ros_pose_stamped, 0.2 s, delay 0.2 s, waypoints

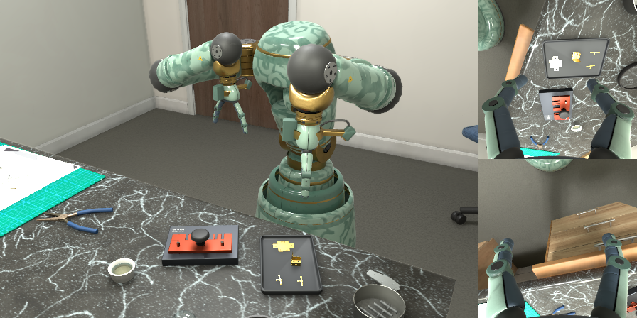R 356 37 79, 0 0 -100, 0 100 0, 83, tips 0 -50 96, 0 49 97. L 521 372 124, 5 2 -100, 79 61 5, 59, tips 0 35 96, 0 -35 97. Camera 999 718 457, -63 -64 -45, -70 71 -3
right_pose: {position: {x: 0.3556, y: 0.0374, z: 0.0791}, orientation: {x: 0.000, y: -1.000, z: 0.001, w: 0.001}}
right_gripper: {position: 0.0832}
right_thumb: {thumb_x: 0.0000, thumb_y: -0.0495, thumb_z: 0.0964}
right_index: {index_x: 0.0000, index_y: 0.0490, index_z: 0.0969}
left_pose: {position: {x: 0.5207, y: 0.3717, z: 0.1236}, orientation: {x: 0.443, y: 0.896, z: 0.018, w: 0.020}}
left_gripper: {position: 0.0587}
left_thumb: {thumb_x: 0.0000, thumb_y: 0.0351, thumb_z: 0.0962}
left_index: {index_x: 0.0000, index_y: -0.0345, index_z: 0.0969}

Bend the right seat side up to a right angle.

right_pose: {position: {x: 0.3555, y: 0.0377, z: 0.0794}, orientation: {x: 0.000, y: -1.000, z: 0.001, w: 0.000}}
left_pose: {position: {x: 0.5144, y: 0.3686, z: 0.1293}, orientation: {x: 0.443, y: 0.896, z: 0.024, w: 0.020}}
left_gripper: {position: 0.0593}
left_thumb: {thumb_x: 0.0000, thumb_y: 0.0353, thumb_z: 0.0962}
left_index: {index_x: 0.0000, index_y: -0.0350, index_z: 0.0968}
